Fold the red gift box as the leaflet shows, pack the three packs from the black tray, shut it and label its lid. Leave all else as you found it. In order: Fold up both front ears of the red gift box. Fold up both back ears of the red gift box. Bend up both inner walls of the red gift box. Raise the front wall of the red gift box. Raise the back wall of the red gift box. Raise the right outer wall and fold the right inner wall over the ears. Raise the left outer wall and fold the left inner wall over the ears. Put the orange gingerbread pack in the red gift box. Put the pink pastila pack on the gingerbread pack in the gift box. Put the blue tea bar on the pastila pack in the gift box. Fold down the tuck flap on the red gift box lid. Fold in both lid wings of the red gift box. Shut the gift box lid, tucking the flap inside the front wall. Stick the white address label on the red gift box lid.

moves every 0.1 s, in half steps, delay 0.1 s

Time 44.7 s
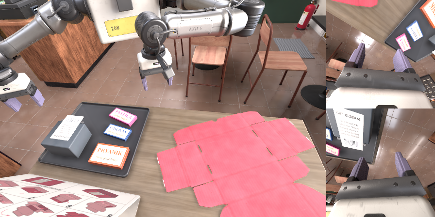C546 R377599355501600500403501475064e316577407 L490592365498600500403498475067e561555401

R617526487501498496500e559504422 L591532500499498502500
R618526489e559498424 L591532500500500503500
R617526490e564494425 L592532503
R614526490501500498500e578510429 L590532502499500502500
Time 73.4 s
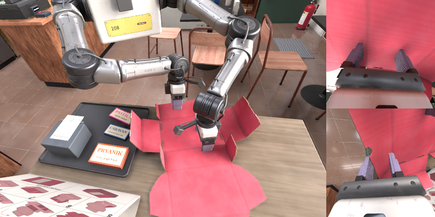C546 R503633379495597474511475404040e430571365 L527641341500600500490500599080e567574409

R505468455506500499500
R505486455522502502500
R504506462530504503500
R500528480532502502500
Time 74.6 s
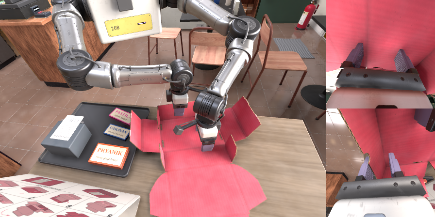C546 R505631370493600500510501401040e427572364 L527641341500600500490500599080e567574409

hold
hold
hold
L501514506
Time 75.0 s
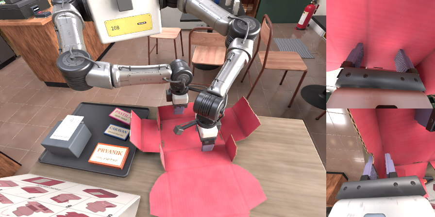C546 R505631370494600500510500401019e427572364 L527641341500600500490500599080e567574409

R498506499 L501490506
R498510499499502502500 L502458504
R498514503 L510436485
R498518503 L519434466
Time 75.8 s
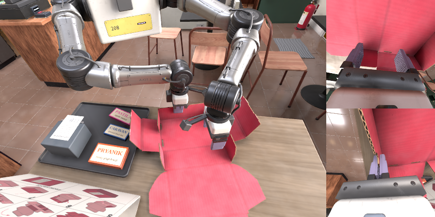C546 R505631370494600499510499401002e427572364 L534624332500600500490500600080e566566406

L562502473495502481500e493482492
L558520477495500481500
L541552486497500488500
L521574493
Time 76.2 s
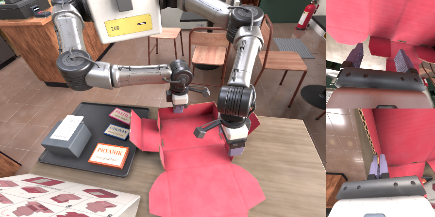C546 R505631370494600499510499401002e427572364 L547627326514599496491505599080e564565404

L508556499
hold
hold
L499502502
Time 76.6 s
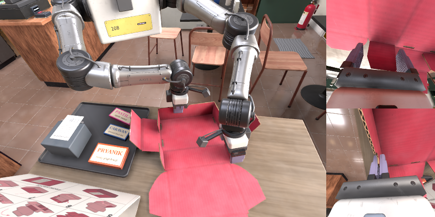C546 R505631370494600498510499401002e427572364 L548634325514599496491505599080e562568404

L499502504
L497502513500498500500
L497500523
L497492526
L497482523500500503500
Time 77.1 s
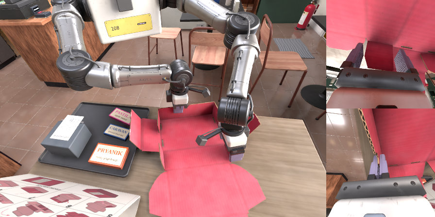C546 R505631370494600498510499401002e427572364 L548634328514599496490505599081e565568406

L495474529502500507500
L495470539504498508500
L495470549505498507500
L492474555507500508500
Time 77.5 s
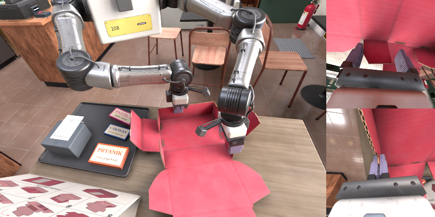C546 R505631370494600499512500401002e427572364 L547628332511599496490505599081e570566409

L492482562505500509500e538486535
L491490567505500509500
L490502571507500508500
L490510568507500508500
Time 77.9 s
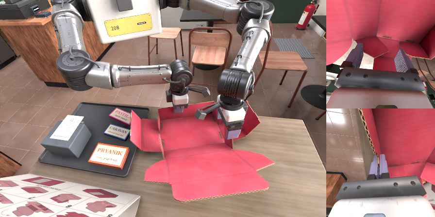C546 R505631370494600499512500401002e427572364 L546622342506600496490504599081e578562417

L490520561507500508500
L492524552508500506500
L495526539511500506500
L496524528513500505500
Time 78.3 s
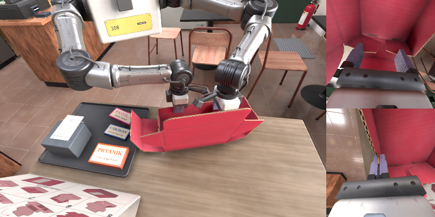C546 R505631370494600499512500401002e427572364 L544623353502600497489503599080e584563425

L498520516
hold
L499516507
hold
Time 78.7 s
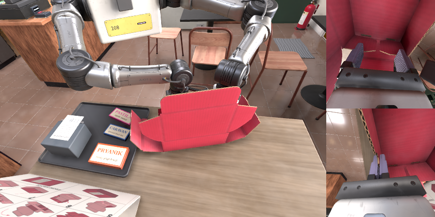C546 R505631370494600499512500401002e427572364 L544624356500600501489499599080e585564426

L499516504
R499518502502506501510 L499516504506500499492
R499512502 L500516500
R498504503 L500516497
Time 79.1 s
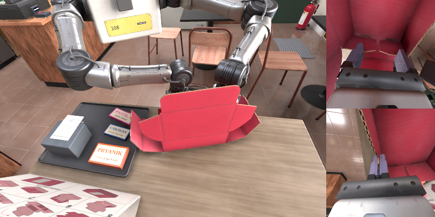C546 R505631370494600499512500401002e427572364 L544624357500600501489499599080e585564426

R498502503499504502500 L501516496
R498492499 L499516494
R492468494501498493500 L499514494
R483442486503498487500
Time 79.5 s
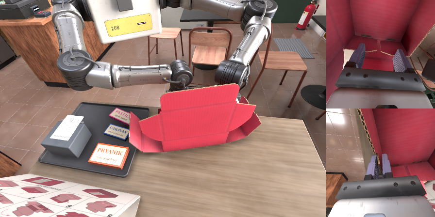C546 R504631370493600499510500401012e427572364 L544624356500600502489498599072e584564425

R467442477503520487500e447472476 L498516499
R459462475503544492500 L500516500504500501500
R451480475505558497500
R449490475505562497500
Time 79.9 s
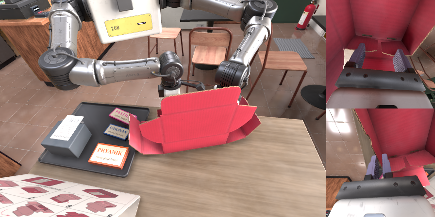C546 R498620365502600501491501400012e414567360 L544624355500600502490498599072e584564424

R448494472505562497500
R448494472505560497500
R448492472505560497500
R448492472505560497500e440498496
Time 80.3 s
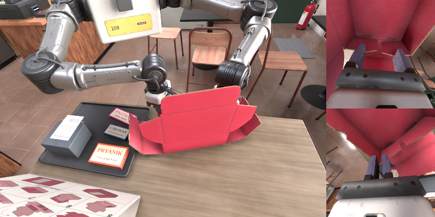C546 R487618360505600503448506415012e401569358 L544624355500600502490498599072e584564424

R448494472505562497500
R448494472505560497500
R448494472505560497500
R448492472505560497500
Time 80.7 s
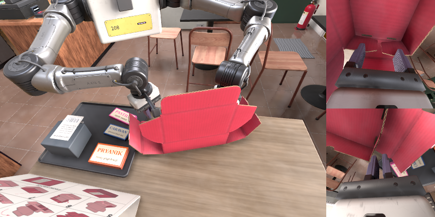C546 R476616354510599504417510446012e388569358 L544624355500600502490498599072e584564424

R447494474505562497500
R445496472504558498500
R440500476502538497500
R436504478501514496500e433498514
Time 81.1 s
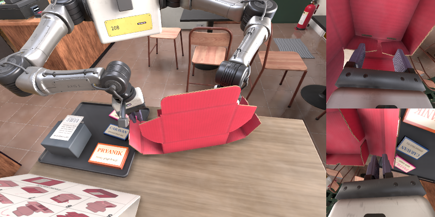C546 R465615348514599502402514485012e376570360 L544624355500600502490498599072e584564424

R435510479501502496500e435496515
R442518483501500496500
R457534489
R477548494
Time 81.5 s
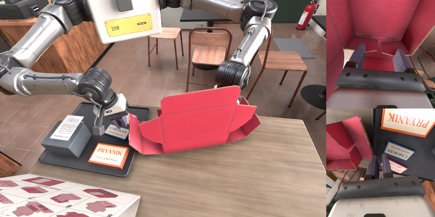C546 R453617344517599502402517488012e366570363 L544624355500600502490498599072e584564424

R491560498
R503562500
R519548505
R533524506
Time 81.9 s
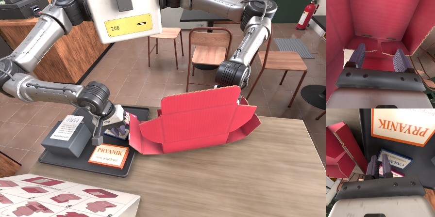C546 R451629343517599502402517488012e365576365 L544624355500600502490498599072e584564424

R528508504
hold
hold
hold
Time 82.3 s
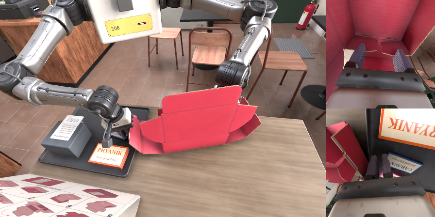C546 R456632344517599502402517488012e369578364 L544624355500600502490498599072e584564424

hold
R517502495501498493540
R532502492502496484540
R532492495503496477540
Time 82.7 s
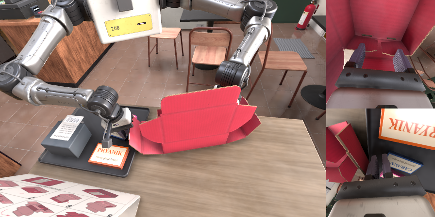C546 R458632343520598502403521487012e371579364 L544624355500600502490498599072e584564424

R523478500504498472540e485504506
R522474502503500470540e481504508
R528478504505500468534
R538488507506500464500
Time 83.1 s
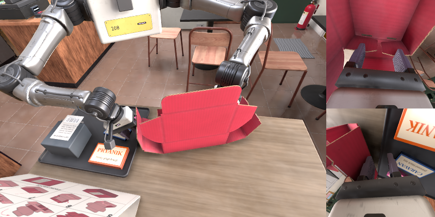C546 R463629343537593505408537487038e368580365 L544624355500600502490498599072e584564424

R544496509507500462500
R551500509505500461500
R558500510505500461500
R561498510505500471500
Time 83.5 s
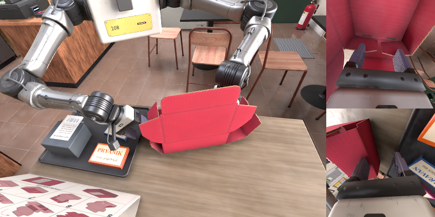C546 R474627344563577509424564489063e368589369 L544624355500600502490498599072e584564424

R560494511502500484500
R557488509500500500500
R549486508498500509500
R530490503498500509500e534482483
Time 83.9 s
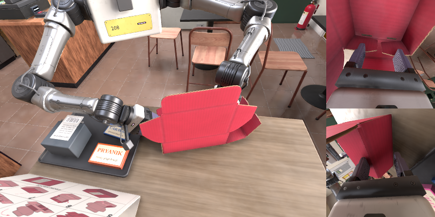C546 R484625346570570510430571490063e375592368 L544624355500600502490498599072e584564424

R510498503
L498516503
hold
hold
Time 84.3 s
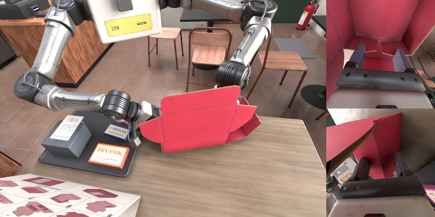C546 R489624346568573510428568490063e379590366 L544624355500600502490498599072e584564424

hold
R498502503
hold
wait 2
R503502502497498523482
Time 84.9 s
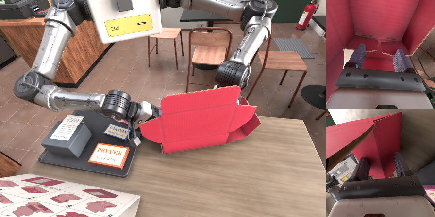C546 R488624346568573509428568490063e379590366 L544624355500600502490498599072e584564424

R509504502494498546500
R516502502491500557500
R514508501490500558500
R507518501491500554500
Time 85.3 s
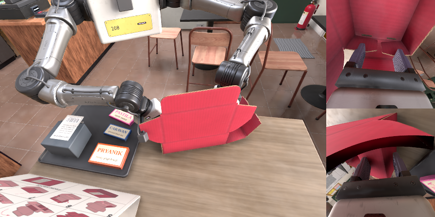C546 R491625347537593506408538487049e394580361 L544624355500600502490498599072e584564424

R500530500492500549500
R497544500493500545500
R496546502495500539500e563486504
R494530501497500523500e539492502
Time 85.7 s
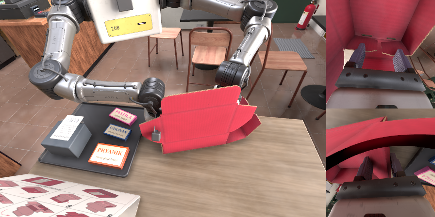C546 R491631347509600501401509485045e405576360 L544624355500600502489498599072e584564424

hold
hold
hold
hold
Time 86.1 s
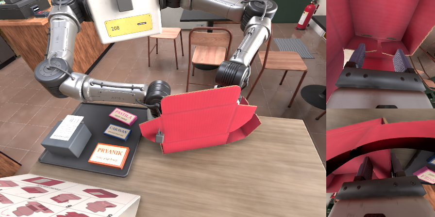C546 R491633346502600500401502485045e410575361 L544624355500600502490498599072e584564424

R493506502499500502463
R487510500
R484514500500500503500
R483514499
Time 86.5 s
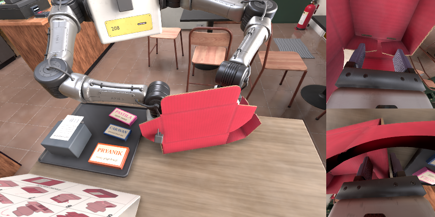C546 R490635346502600500401502485046e409576361 L544624355500600502490498599072e584564424

R483512499500500503500
R481512498
hold
R489510501
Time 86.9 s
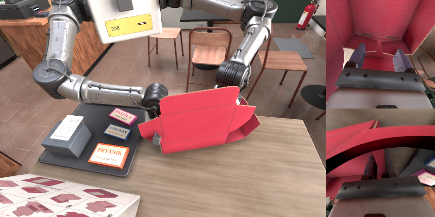C546 R487636346500600500401500486018e408576361 L544624355500600502490498599072e584564424

R496516502
R498524503
R499532502
R500540503500500500497
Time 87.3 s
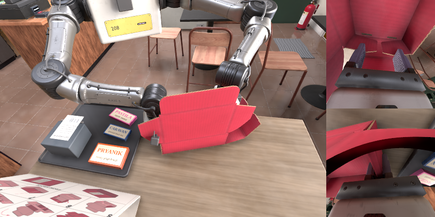C546 R486636346500600500401500486011e407576361 L544624355500600502489498599072e584564424

R500546503500500500497
R500552503
R502554504
R502502504500500500496 L502500504500500500500
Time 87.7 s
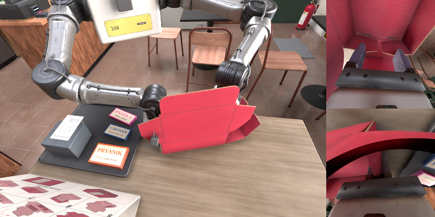C546 R486637346500600500401500486009e407577361 L544624355500600502489498599072e584564424

hold
L500502503
R499502502500500500509
hold
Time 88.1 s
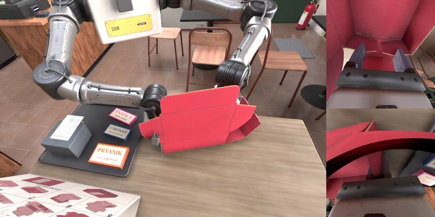C546 R486637346500600500401500486008e407577361 L544624355500600502489498599072e584564424

hold
R500506500
R500512500
R500518500501498498500
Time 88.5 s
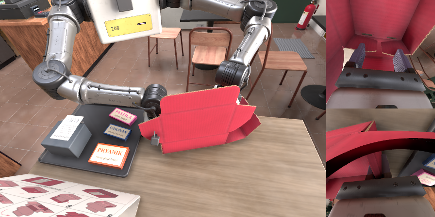C546 R486637346500600500401500486009e407577361 L544624355500600502489498599072e584564424

R500526500
R498534499
R500542500
R500544500
R499540502
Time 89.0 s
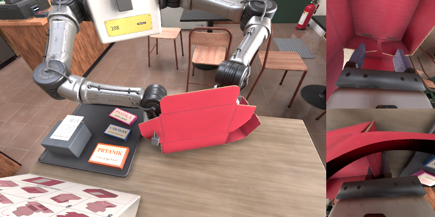C546 R487638346500600500401500486009e408578361 L544624355500600502489498599072e584564424

hold
hold
R499540502500500503526
R499544502
R499544502
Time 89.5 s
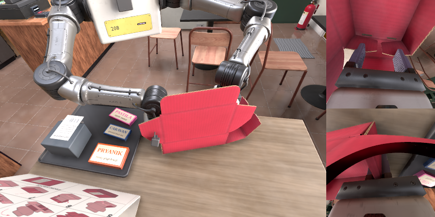C546 R487638346499600500401499486009e408578361 L544624355500600502489498599072e584564424

R498544503500500503500
R498538503499500504500
R498536503499500507500
R498538503499500507500
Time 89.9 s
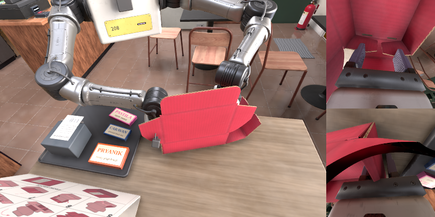C546 R487639346499600500401499486033e408579361 L544624355500600502489498599072e584564424

R498540503499500507500
R498540503499500507500
hold
R500540503
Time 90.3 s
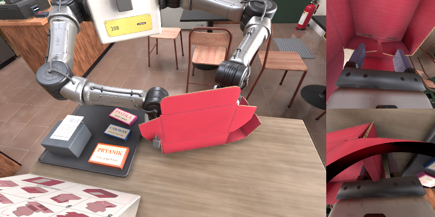C546 R486639346497600500401497486035e409578362 L544624355500600502489498599072e584564424

hold
R500538503500500503497
R500526503501500498500
R499514504501500496500
R498512503501500496497
